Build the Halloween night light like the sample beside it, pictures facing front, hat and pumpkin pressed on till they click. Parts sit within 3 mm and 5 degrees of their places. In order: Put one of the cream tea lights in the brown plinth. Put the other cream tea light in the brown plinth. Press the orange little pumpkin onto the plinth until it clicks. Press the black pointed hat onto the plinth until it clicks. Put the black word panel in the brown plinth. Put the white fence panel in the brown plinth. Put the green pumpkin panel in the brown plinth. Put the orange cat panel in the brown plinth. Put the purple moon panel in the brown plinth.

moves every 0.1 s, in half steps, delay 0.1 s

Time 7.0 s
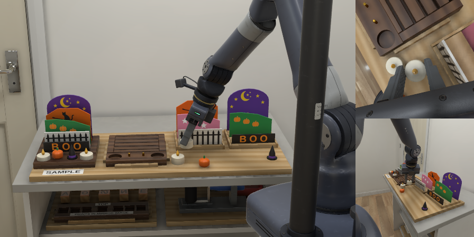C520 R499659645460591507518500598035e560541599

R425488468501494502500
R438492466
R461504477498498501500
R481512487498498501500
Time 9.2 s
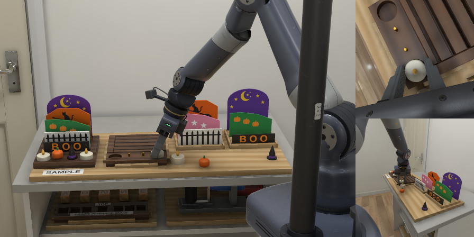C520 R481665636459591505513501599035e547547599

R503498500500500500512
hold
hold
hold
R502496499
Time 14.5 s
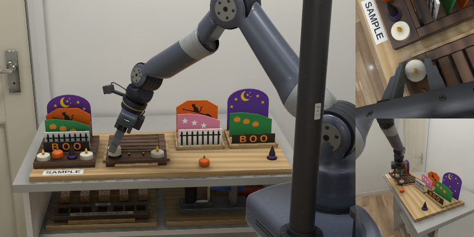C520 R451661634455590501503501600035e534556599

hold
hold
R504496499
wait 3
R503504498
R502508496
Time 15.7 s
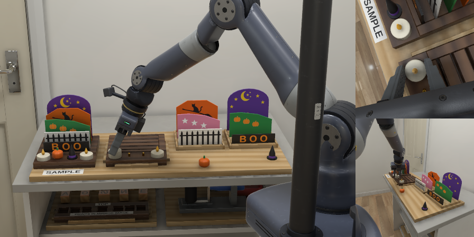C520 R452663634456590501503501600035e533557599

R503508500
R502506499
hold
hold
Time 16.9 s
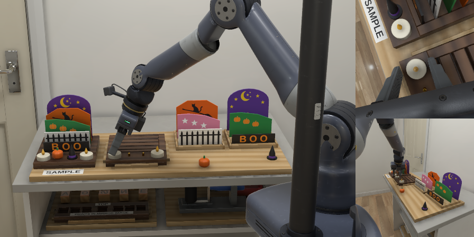C520 R452660634456590501503501600047e534556599

R589466492
R599484493
R603496492
R602500490
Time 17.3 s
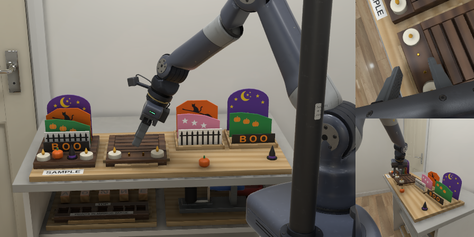C520 R471655632455589501503501600047e546546595

R602502490499500498500
R605502491
R603500492
R606500489
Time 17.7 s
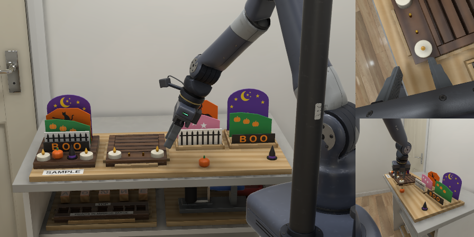C520 R490655631455589501504501600047e558539593

R597502491500500497500
R584504493
R562510494
R539518496
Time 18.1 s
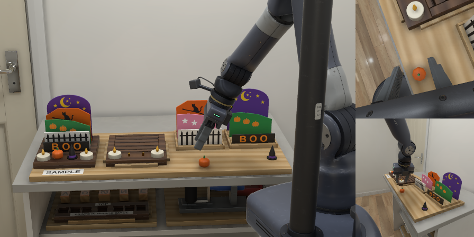C520 R513656629456590501504501600047e568535590

R519516499
hold
hold
R500500500
hold
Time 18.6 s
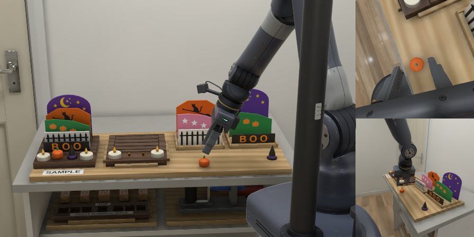C520 R516658628456590501504501600047e569535591

R500510500
R497530500500502500500
R494544499
R494546499
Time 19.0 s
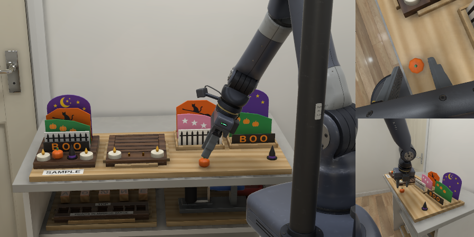C520 R516663628456590501505501600047e567536593

R499534498
R502520499
R503508500
hold
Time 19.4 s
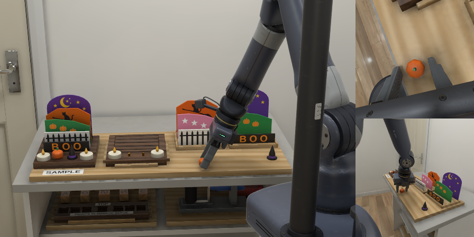C520 R515669628456590501505501600047e562540599

hold
R500500500499500498460
R500500500499500498460
R502498499500500500460
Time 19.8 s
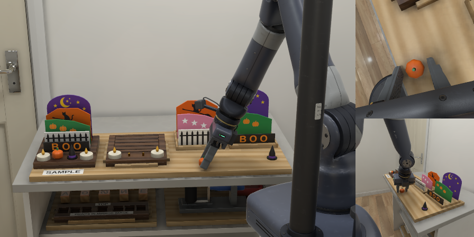C520 R515670628457590501505501600040e562540600

R502498499501500502465
hold
hold
hold
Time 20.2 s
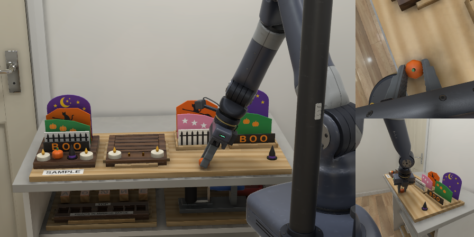C520 R515670628457590501505501600028e562540600

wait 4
R500500500
hold
hold
R492482499
R479468495
R452468488
R422476485
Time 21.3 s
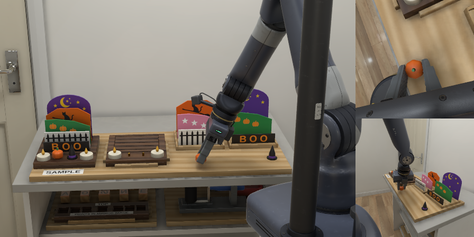C520 R511665628457590501505501600028e563539597

R406482487
R403484492
R405484502500498503500
R402486512
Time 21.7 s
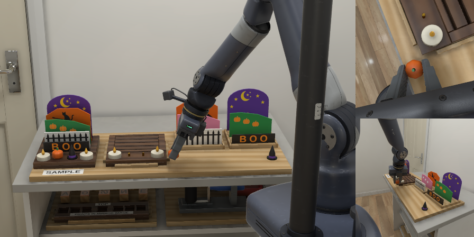C520 R491662625457590501504501600028e556540593

R408486523
R409486532
R420488533
R435494530
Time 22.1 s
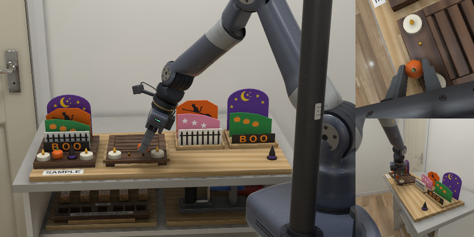C520 R470659631457590500503501600028e546546595

R458504521
R478512511
R494510505
hold
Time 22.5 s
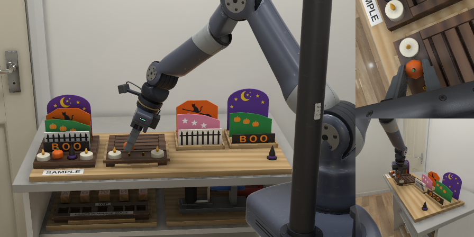C520 R462661634456590500503501600028e540551599

R504498499500500500500
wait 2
R503500500
R503504500
R503508500
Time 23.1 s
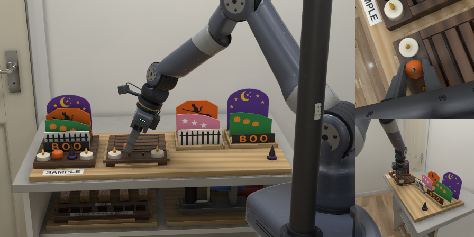C520 R462661635457590500503501600028e539552599

R503510500
R503512500
R502514499
R503516498
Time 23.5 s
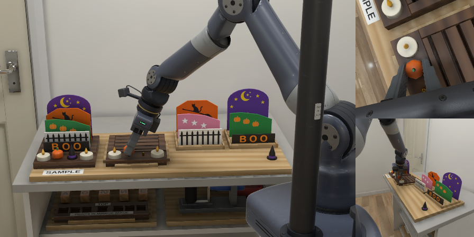C520 R462663635457590500503501600028e538553600

R503516498
R503522498499500498500
R503524498
hold
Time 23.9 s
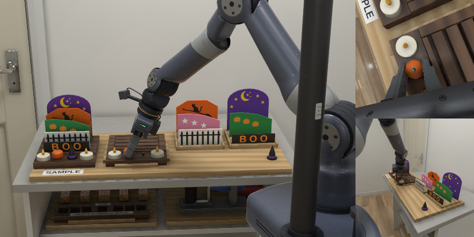C520 R462665635456590501503501600028e538554600

hold
R503514498
R503504498
R503498498
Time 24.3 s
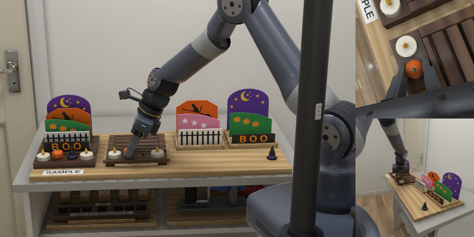C520 R462665635456590501503501600028e538554600

R503492498
R503490498
hold
hold
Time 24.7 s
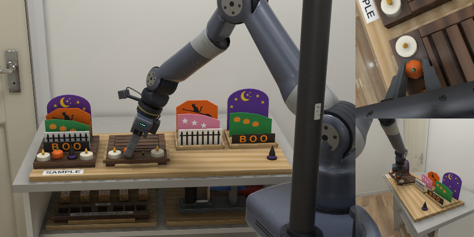C520 R462664634457590500503502600028e538553600

hold
R503496500
R503498500503500500512
hold
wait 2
